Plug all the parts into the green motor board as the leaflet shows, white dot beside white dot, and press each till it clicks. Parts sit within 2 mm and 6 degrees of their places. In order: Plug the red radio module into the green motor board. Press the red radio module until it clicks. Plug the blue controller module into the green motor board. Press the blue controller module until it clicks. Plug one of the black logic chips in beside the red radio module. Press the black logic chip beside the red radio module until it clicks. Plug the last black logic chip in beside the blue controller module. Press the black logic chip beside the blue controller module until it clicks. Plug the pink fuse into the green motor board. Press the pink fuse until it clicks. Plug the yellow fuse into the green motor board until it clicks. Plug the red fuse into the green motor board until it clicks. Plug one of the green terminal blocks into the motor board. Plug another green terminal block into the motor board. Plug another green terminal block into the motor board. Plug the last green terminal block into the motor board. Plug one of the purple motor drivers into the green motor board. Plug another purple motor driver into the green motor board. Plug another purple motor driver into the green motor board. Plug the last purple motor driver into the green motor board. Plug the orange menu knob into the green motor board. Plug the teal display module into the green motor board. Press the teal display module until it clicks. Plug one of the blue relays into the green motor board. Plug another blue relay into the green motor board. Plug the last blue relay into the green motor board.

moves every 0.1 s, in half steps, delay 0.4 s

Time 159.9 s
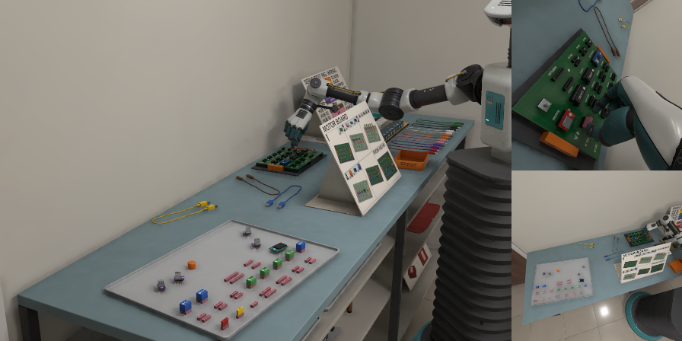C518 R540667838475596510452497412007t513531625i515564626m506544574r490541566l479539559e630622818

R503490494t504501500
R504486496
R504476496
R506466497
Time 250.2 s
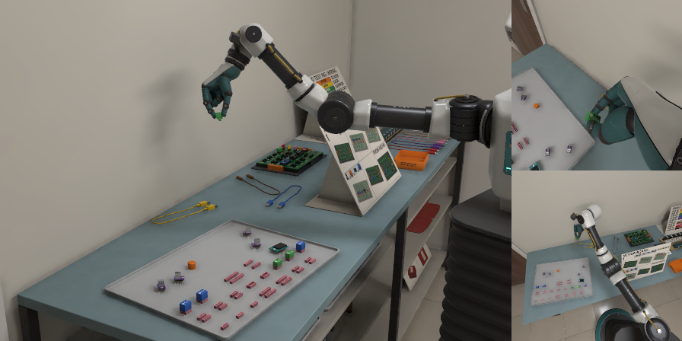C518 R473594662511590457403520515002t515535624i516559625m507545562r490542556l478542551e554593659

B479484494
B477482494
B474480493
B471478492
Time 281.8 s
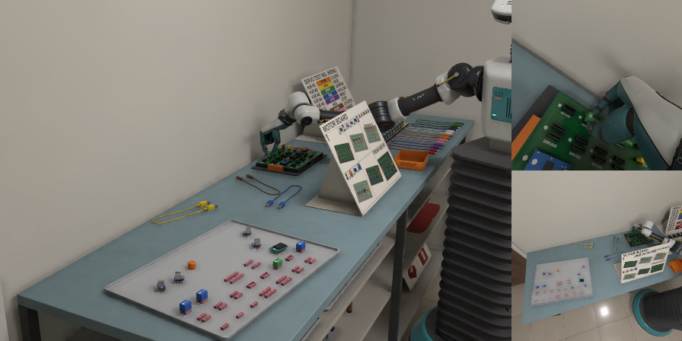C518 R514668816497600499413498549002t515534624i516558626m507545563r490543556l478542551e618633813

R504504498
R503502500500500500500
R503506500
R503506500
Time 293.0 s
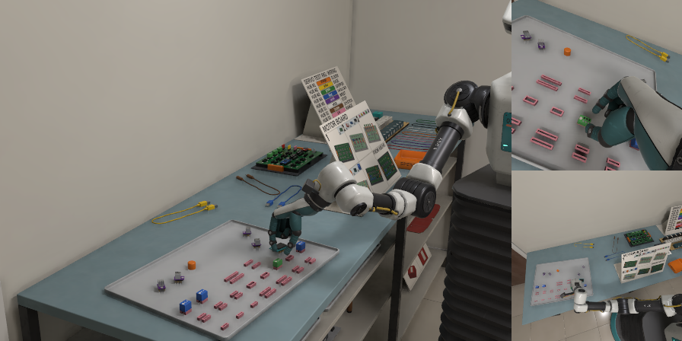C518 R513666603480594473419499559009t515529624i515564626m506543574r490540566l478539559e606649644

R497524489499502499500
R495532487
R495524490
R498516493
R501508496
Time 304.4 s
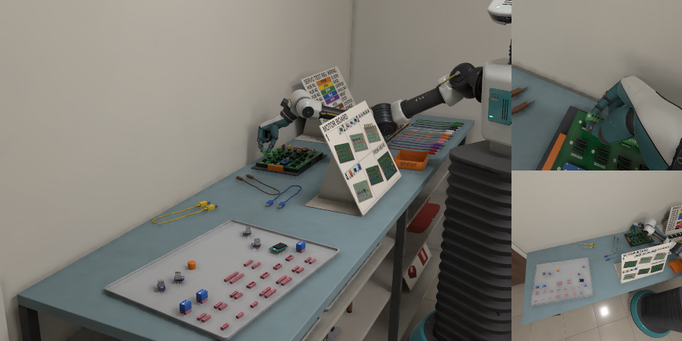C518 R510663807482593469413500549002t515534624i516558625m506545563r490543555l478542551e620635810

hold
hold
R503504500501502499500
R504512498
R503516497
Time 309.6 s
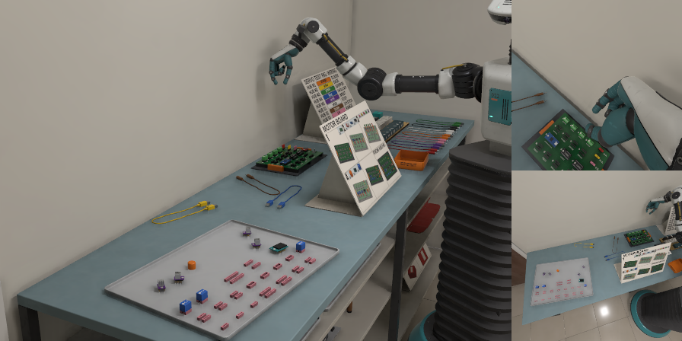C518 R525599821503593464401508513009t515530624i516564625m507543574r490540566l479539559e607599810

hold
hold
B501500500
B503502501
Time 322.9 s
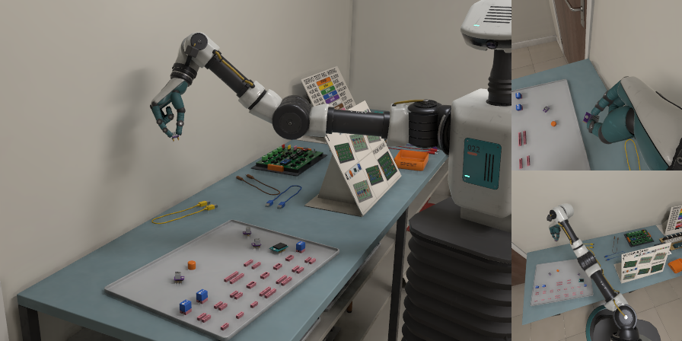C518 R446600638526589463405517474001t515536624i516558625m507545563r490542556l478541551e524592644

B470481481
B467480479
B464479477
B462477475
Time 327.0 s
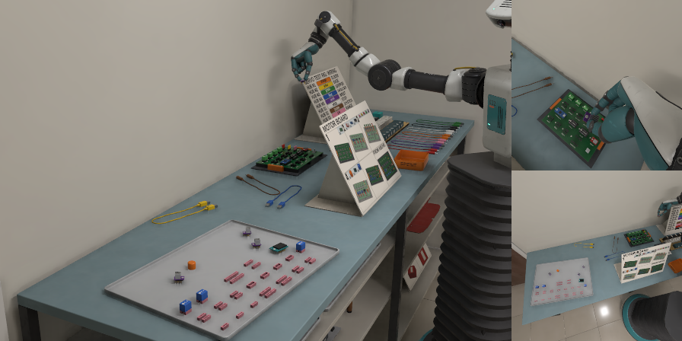C518 R545604833504590458404515523001t515536624i516559625m507545563r490543556l478541551e618596802

R478610486527514497500
R479610478525514499500
R480610474526514502500
R482608473524514503500
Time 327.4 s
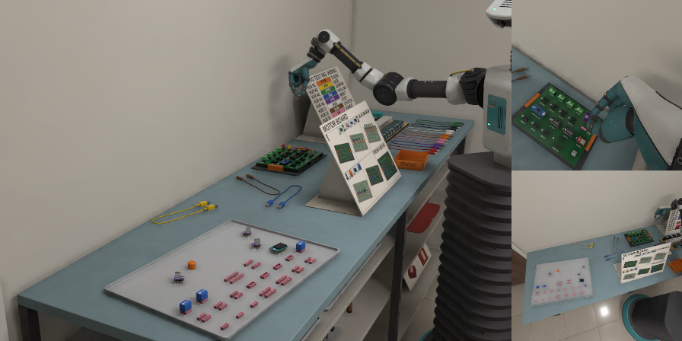C518 R542620836502596471407512533001t515536624i516559625m507545563r490543556l478541551e626611807

R483602471522512506500
R484592472519512506500
R490572478514508505500
R495552485510506504500
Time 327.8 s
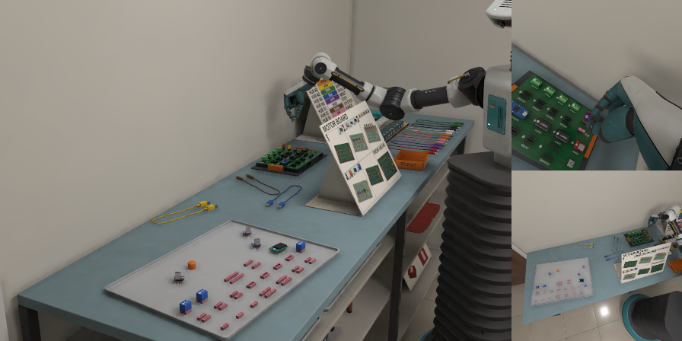C518 R537642834501599487410506543001t515536624i516559625m507545563r490543556l478541551e631625806

R500526492
hold
hold
R501496499
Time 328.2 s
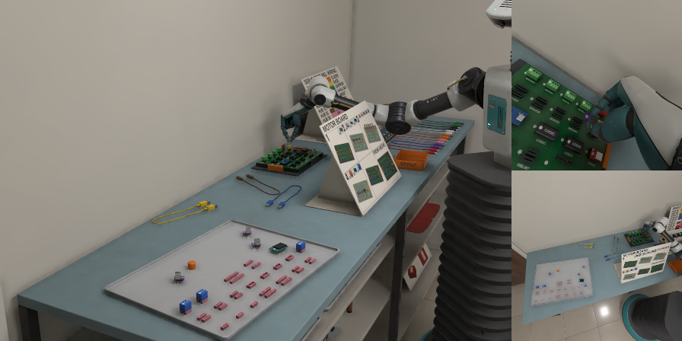C518 R534660829497600499413498550001t515536624i516559625m507545563r490543556l478541551e633635801

hold
hold
R503504500
R503512500
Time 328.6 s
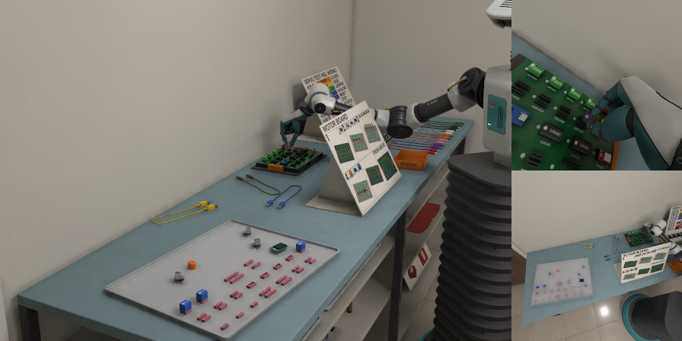C518 R534662829496600500414497550001t515536624i516559625m507545563r490543556l478541551e634636801

R503518500
R501512499500498500500
R501506499
hold
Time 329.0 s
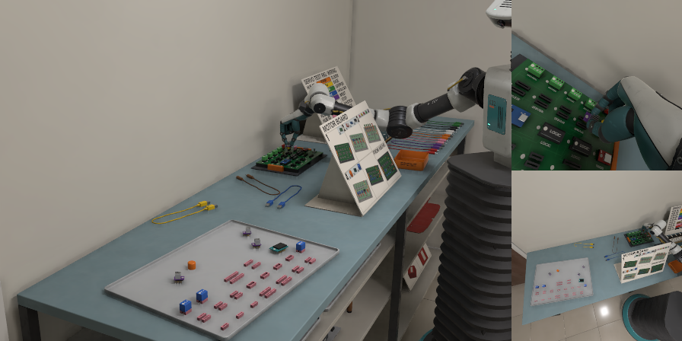C518 R534663829497600500414497550001t515536624i516559625m507545563r490543556l478541551e634636800

R504498498
R504500498
R504502498
R503504500
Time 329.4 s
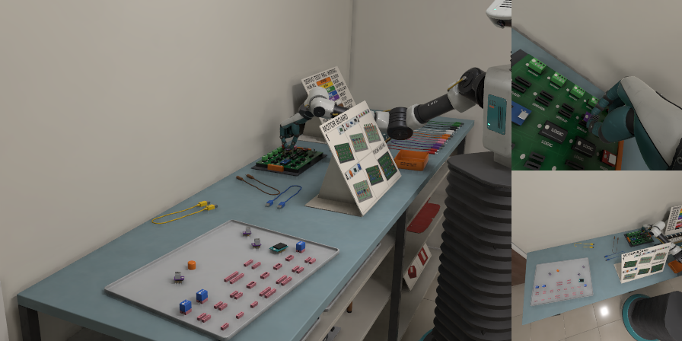C518 R533666829497600500413497550001t515536624i516559625m507545563r490543556l478541551e634637800

R503504500
hold
R503498497
hold
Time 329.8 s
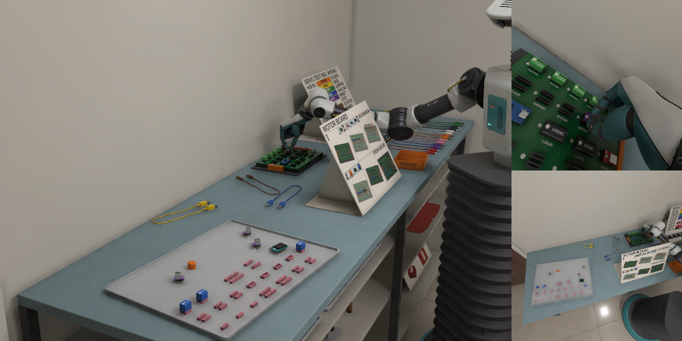C518 R534667829497600500413497550001t515536624i516559625m507545563r490543556l478541551e634637800

hold
hold
R503496500
R500496500
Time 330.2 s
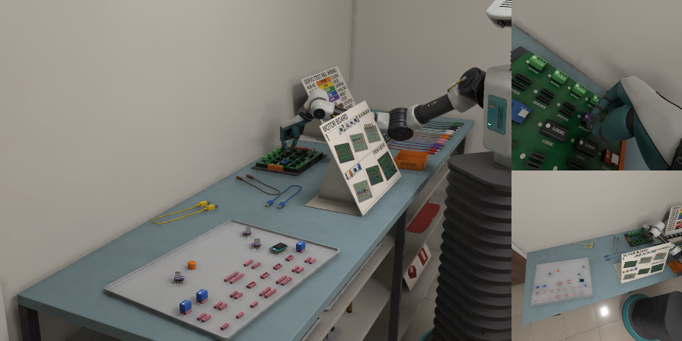C518 R534668829497600500413497550001t515536624i516559625m507545563r490543556l478541551e634637799

hold
hold
hold
R503498500500500500500
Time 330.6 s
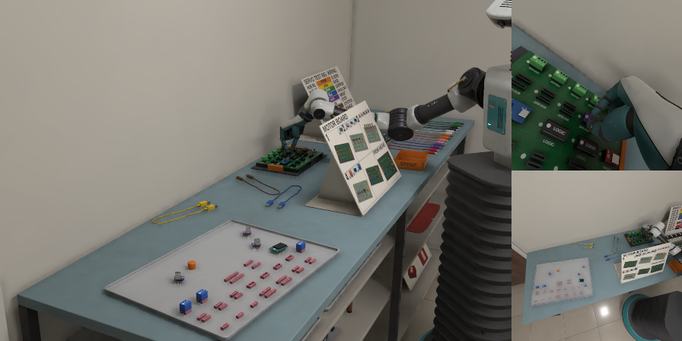C518 R534668829497600500413497550001t515536624i516559625m507545563r490543556l478541551e634637799

R503500500
R501502499
R501504499
R501506499
R503508500
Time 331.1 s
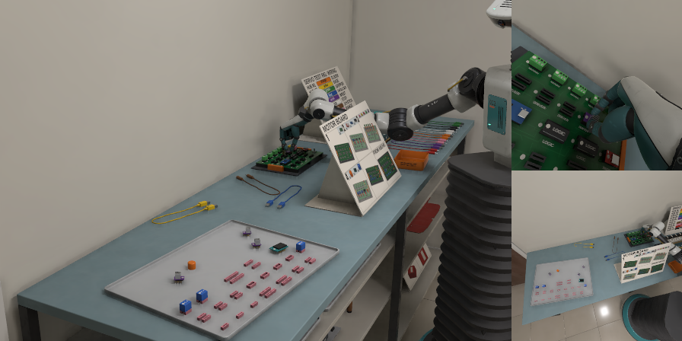C518 R534668829497600500413498550001t515536624i516558625m507545563r490543556l478541551e633637799

hold
hold
R501502499t500511496i501491497
R501498499t500504499i500497499
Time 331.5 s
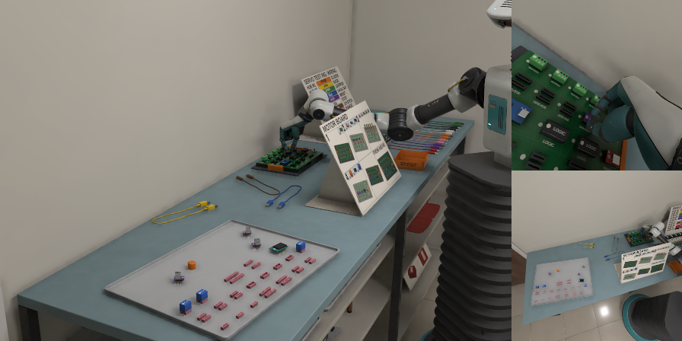C518 R533668829497600500413497550001t515535624i516558625m507545563r490543556l478541551e633637799

Rt500499500i500501500
Rt500497500i499503500
R503492500i499503500
R503484500
R504470498i500501500
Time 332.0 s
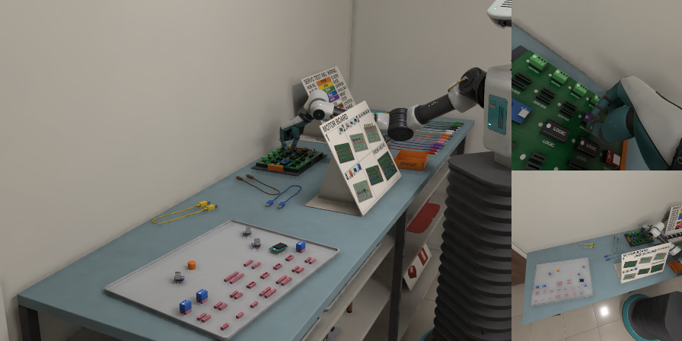C518 R533668829497600500413497550002t515534624i516558625m507545563r490543556l478541551e633637799

R503462497
R504450498501498499500t500499500m500500501r500500501
R504440501500496497500i500501500m500500502r500499502l501498503
R507422507500490494500m500499507r500498506l500498505
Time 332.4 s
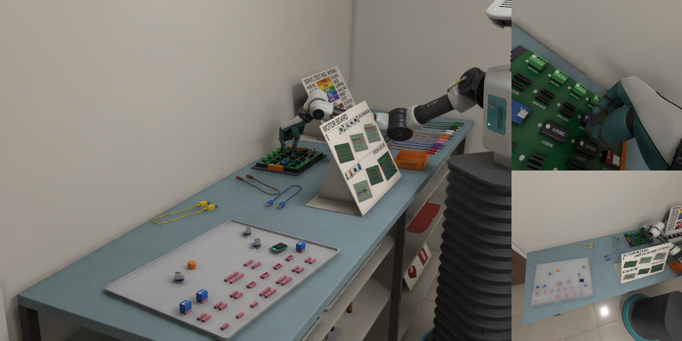C518 R533667830497600500413498550006t515531624i515561625m507545563r490543556l478541551e633637799

R509404511500482494500i499502500m499499505r500499504l500499504
R515390516498472493500m499498505r500497504l500500502
R521386519497466492500m500498504r500498503l500500502
R525390520495462493500m500499504r500498503
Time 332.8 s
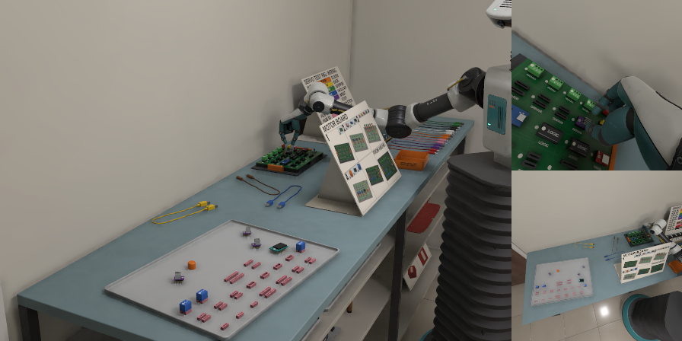C518 R534658830498600500412499548007t515531624i516562625m507545564r490542557l479540553e631633801

R526396519496460496500r500500502
R528404517494460497500r500500502l501500502
R531410517493460502500m500501501r500501501
R532416513493460505500m500501501r500501501
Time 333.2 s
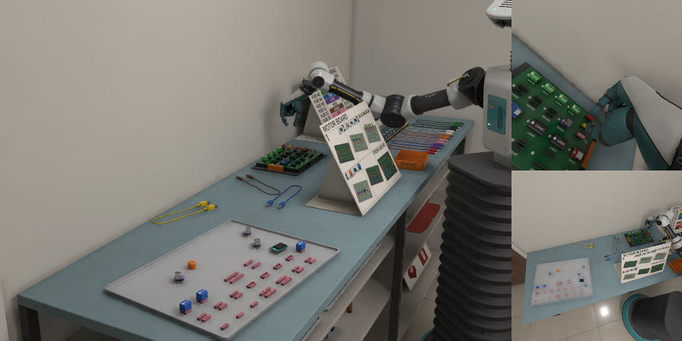C518 R536639833503600499405504531007t515531624i515564625m507542571r490539563l478540556e627621804

R533420511493462507500m500501501r500501501l500500501
R531424507492462509500m500501501
R530430503491462510500
R530434500491462513500
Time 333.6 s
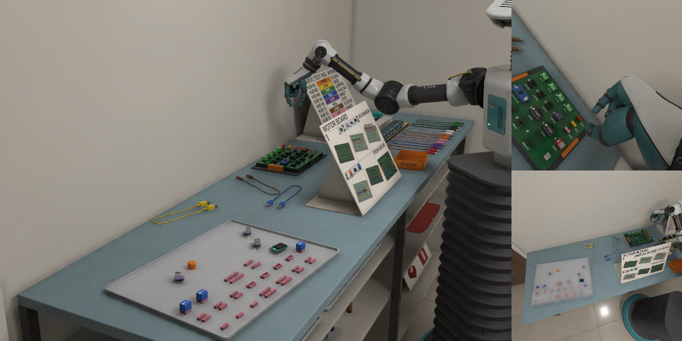C518 R541622837505600496400505505007t515531624i515564625m507542573r490539565l479539559e624609805

R529440494491466513500
R528446493491470513500
R524458492493476510500
R514474494496486507500
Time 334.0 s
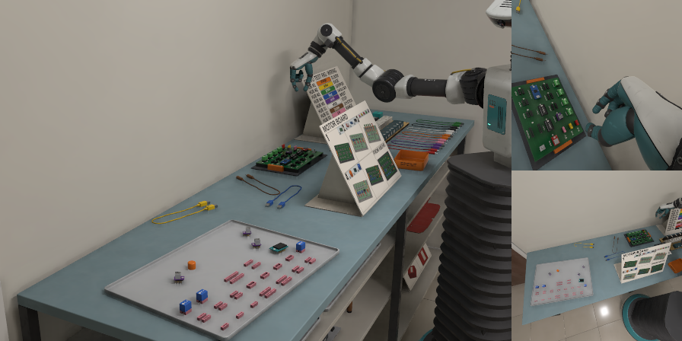C518 R546608838500600491402498480008t515531624i515564625m507543574r490540566l479539559e622599805

R508488494
hold
hold
hold
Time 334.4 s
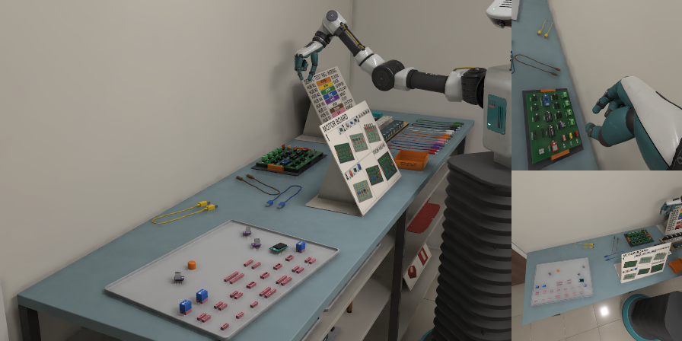C518 R550599838494599486408489462008t515531624i515564625m507543574r490540566l479539559e621591805

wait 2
R507498495
R508498494
hold
R506498497500500500500
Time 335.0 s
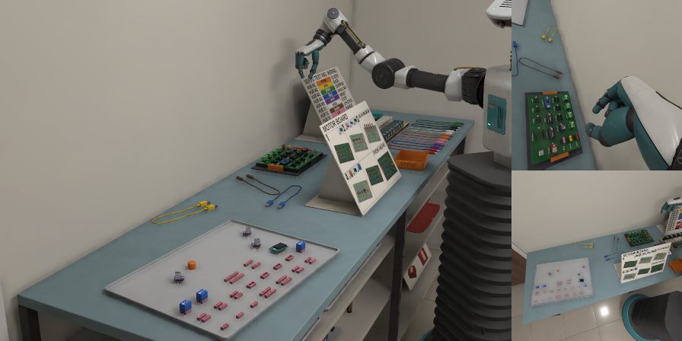C518 R550599837494599485408488462008t515531624i515564625m507543574r490540566l479539559e622591805

hold
hold
B501501501
R507496495 B504502503
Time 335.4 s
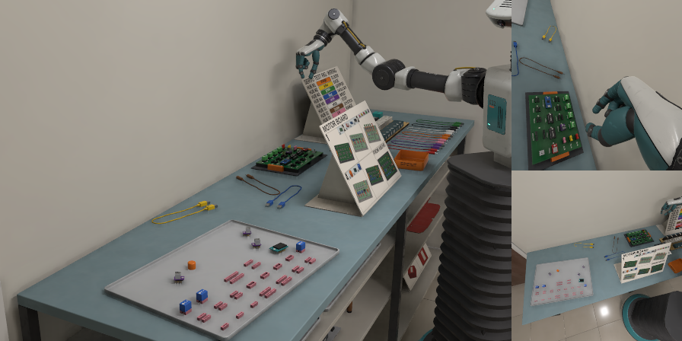C518 R550599837494599485408489462008t515531624i515564625m507543574r490540566l479539559e622592806

B509505506
B514508510
B519511514
B524513518
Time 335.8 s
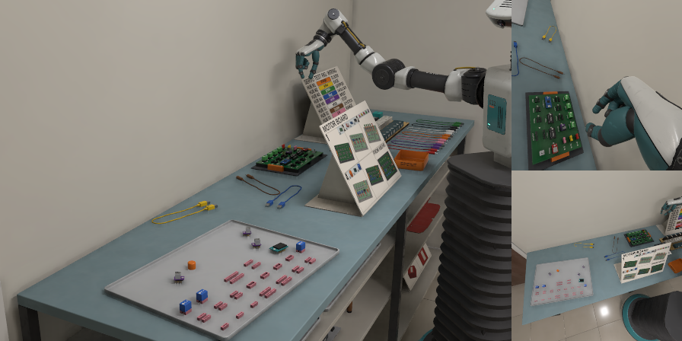C518 R550599837494599485408489461008t515531624i515564625m507543574r490540566l479539559e621592805

B529516521
B532519524
B536521527
B540523530
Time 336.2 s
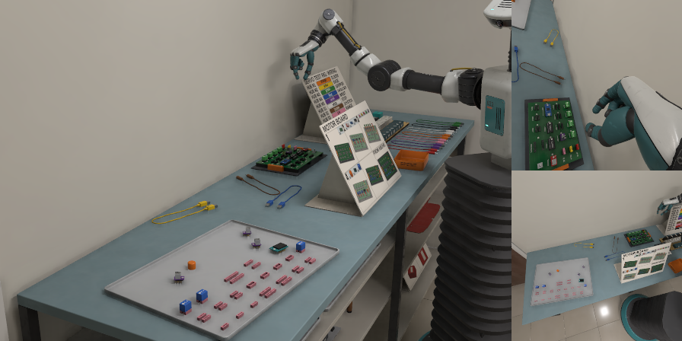C518 R541598827494599485410488458008t515531624i515564625m507543574r490540566l479539559e611593796

B543525532
B546527534
B548529536
B549530537
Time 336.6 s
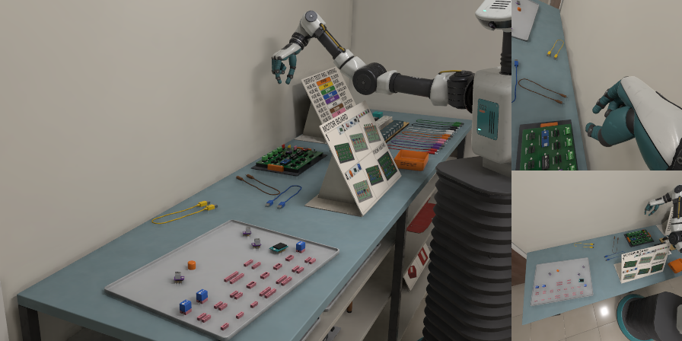C518 R521599803495599485413489452008t515531624i515564625m507543574r490540566l479539559e593592777

B552531539
B552531540
B554532541
B554533541
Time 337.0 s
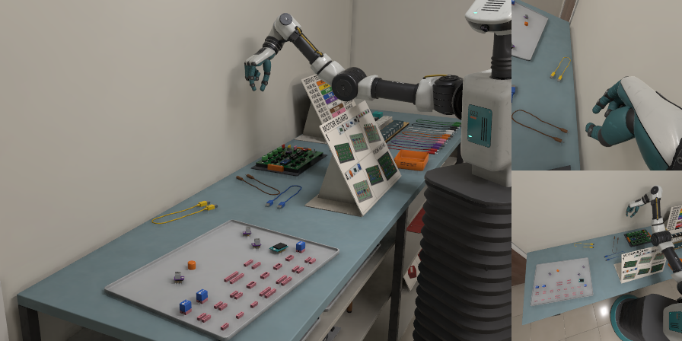C518 R496599768497599484418489443008t515531624i515564625m507543574r490540566l479539559e570592748

B554532540
B553532539
R507496498500500500500 B551530538
B550530538
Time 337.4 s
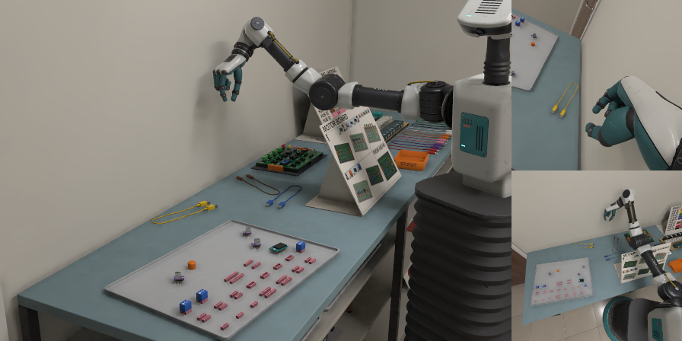C518 R473599725499599484425489434008t515531624i515564625m507543574r490540566l479539559e549592714

B548528536
B546527534
B543525532
B540524530
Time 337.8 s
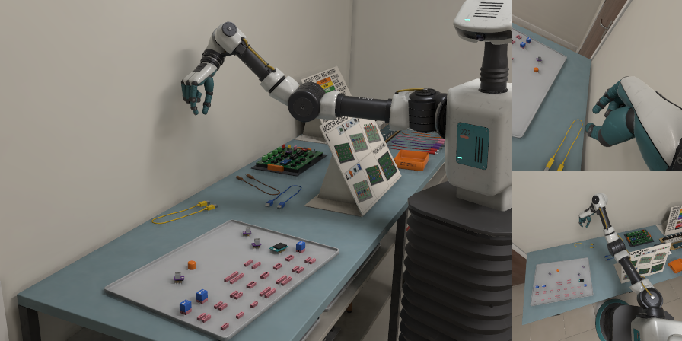C518 R455599680501599484433489426008t515531624i515564625m507543574r490540566l479539559e532592678

B536521528
B532519524
B529517521
B524514518
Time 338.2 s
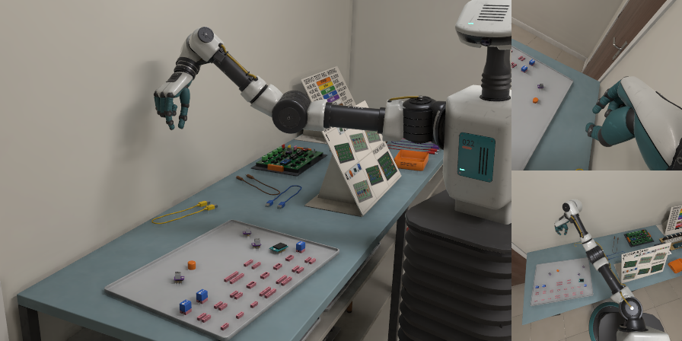C518 R444599640503599484441489420008t515531624i515564625m507543574r490540566l479539559e521592646

B520511515
B515508511
B510505507
hold
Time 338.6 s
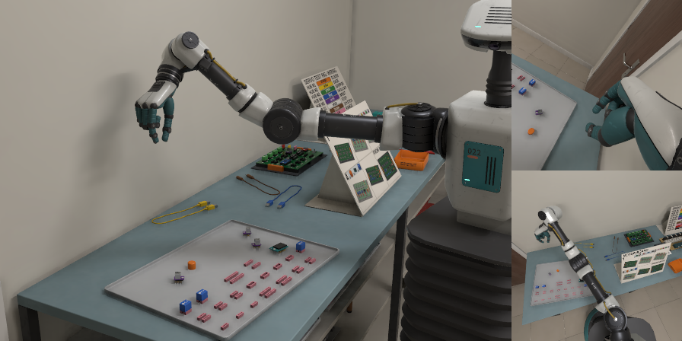C518 R438599612504599485446489416008t515531624i515564625m507543574r490540566l479539559e515592625

hold
hold
hold
hold
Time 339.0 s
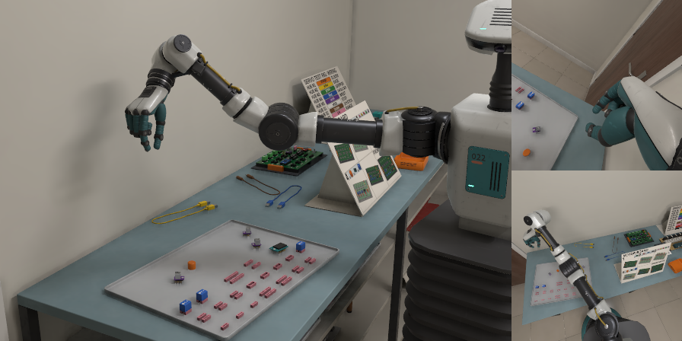C518 R436599599504599485449489415008t515531624i515564625m507543574r490540566l479539559e513592617

R505524486504494501500i500501500
R505554477507486504500t500499500i500500501
R505586467510478504500
R510602463512474505500
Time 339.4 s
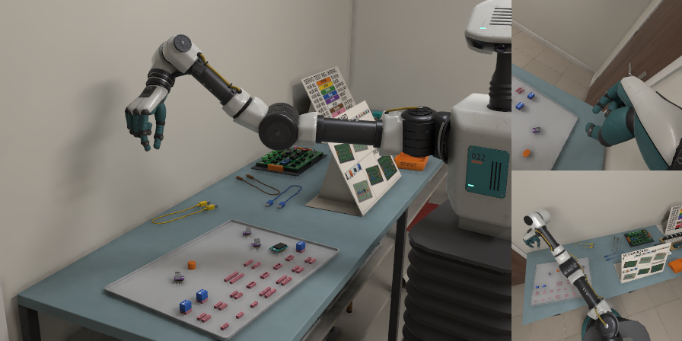C518 R437599600504599484449489415008t515531624i515564625m507543574r490540566l479539559e513592617

R516612458510470507500
R525614461510468507500
R531616463509468505500
R535614467507468504500
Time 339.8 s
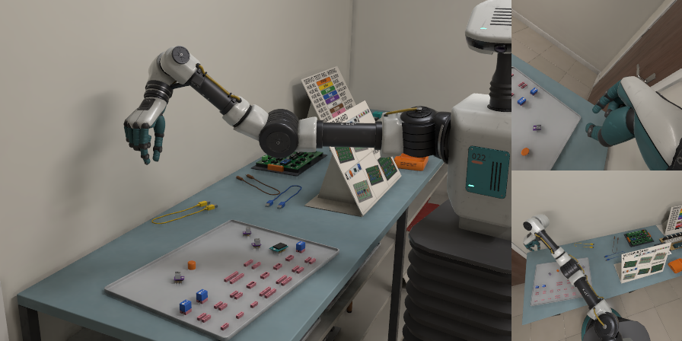C518 R436610596504599490458493410009t515530624i515564626m507543574r490540566l479539559e514601618

R540614471504468504500
R544612475503470503500
R547606481501472501500
R545596484500476500500
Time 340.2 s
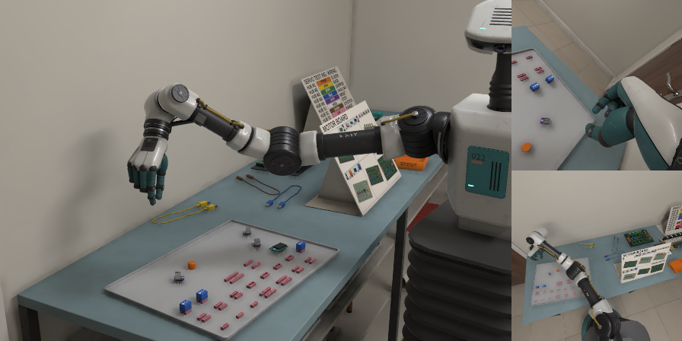C518 R440633589501600498477498403009t515530624i515564626m507543574r490540566l479539559e517613624

R536578490500482500500
R525558493500490500500
R514530496
R507510501
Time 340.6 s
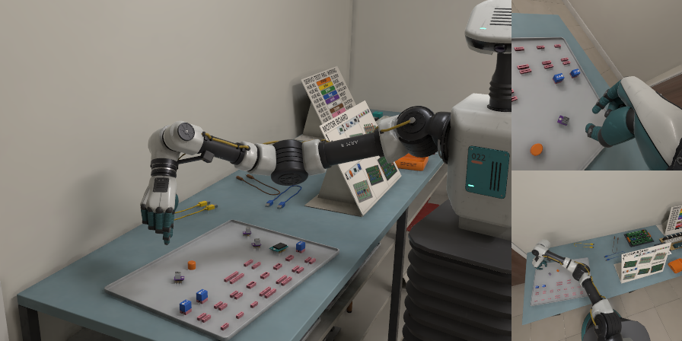C518 R447654584500600500497500400009t515530624i515564626m507543574r490540566l479539559e521621630

hold
hold
hold
hold
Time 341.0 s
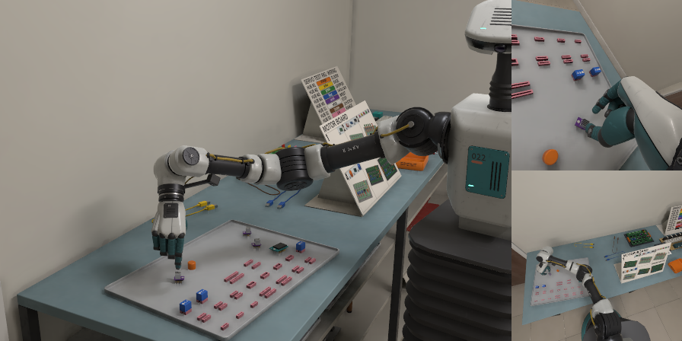C518 R451665583500600500503500400009t515530624i515564626m507543574r490540566l479539559e523624631

hold
R501494499
hold
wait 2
R503510503499498501500
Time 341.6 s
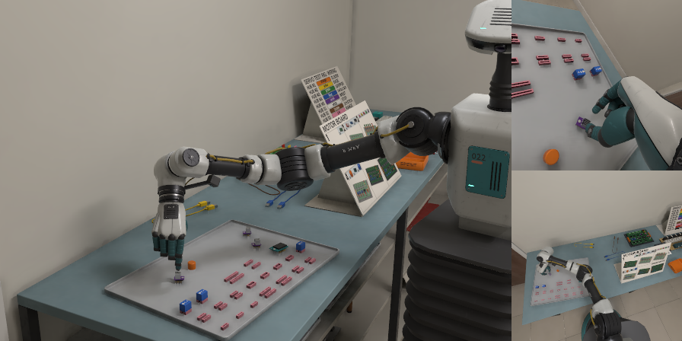C518 R451665583500600500503500400009t515530624i515564626m507543574r490540566l479539559e523624631

R503524503499496501500
R504532504
R504526501
R504516501
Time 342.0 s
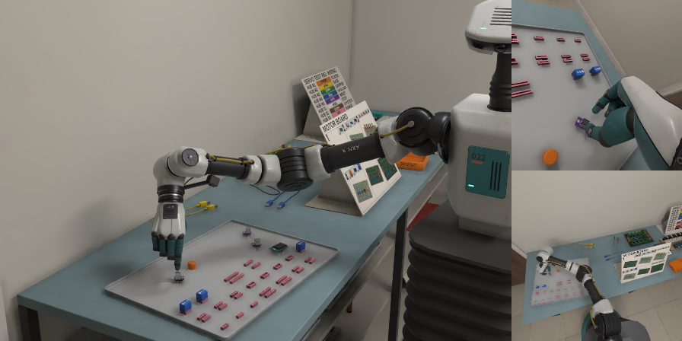C518 R451665583500600500503500400009t515530624i515564626m507543574r490540566l479539559e523624630

R504510501
R504504501
hold
hold
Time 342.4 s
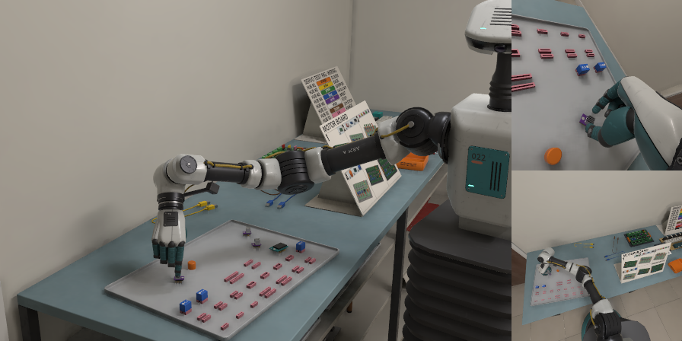C518 R451671583500600500505500400009t515530624i515564626m507543574r490540566l479539559e523626629

hold
Rt501505500i501493499
hold
hold
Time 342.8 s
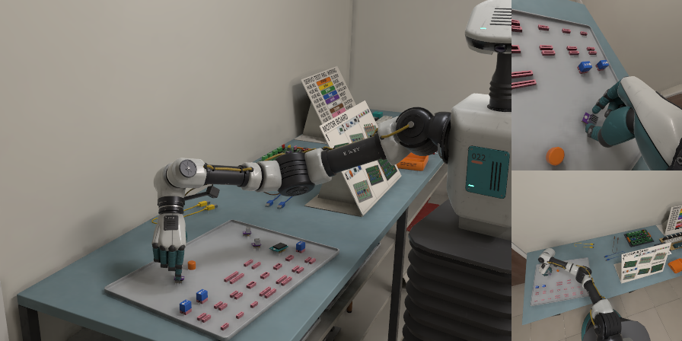C518 R451672583500600500505500400009t515530624i515564626m507543574r490540566l479539559e523627629

Rt500499500i500499500
Rt500505499i500495499
Rt501510497i502490497m500500497r500500497l500500498
Rt501515495i502487495l501500497
Rm500500497r500500497
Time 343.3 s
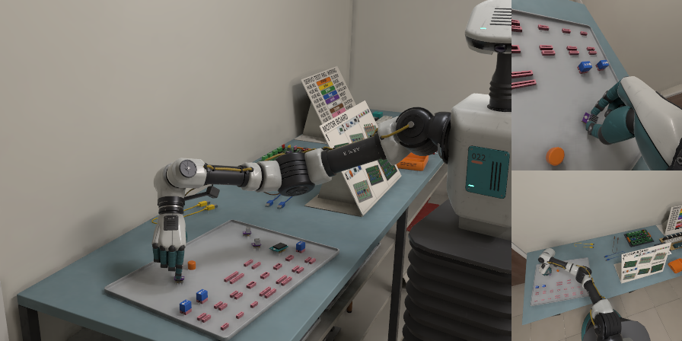C518 R451672583500600500505500400003t515533625i516559625m507543574r490540566l479539559e523627629

R504494501t501514495i502487495m500500497r500500497l501501498
R504490501m500500497r500500497l500500498
R504484501t502513496m500500497r500500497l500500498
R504476498m500500497r500500497l500500498
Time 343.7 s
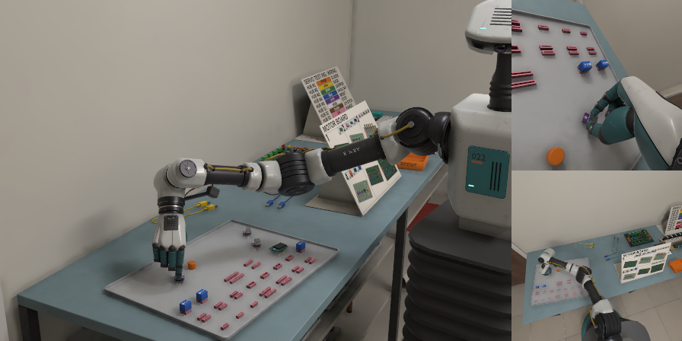C518 R451672583500600500505500400001t515535624i516557625m507544571r490540563l479539557e523627629

R501464501500502500500
R496450504501504501500m500500497r500501498l500501498
R488432511503510500500
R480416517503518500500
